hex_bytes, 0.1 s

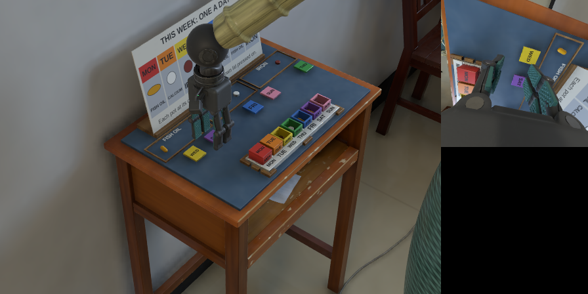R -32 1058 1240, 1 100 0, -77 1 64, 49. Camera 1929, -1 66 75, 100 1 0

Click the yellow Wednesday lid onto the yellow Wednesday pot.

85E85C8358008008008F3
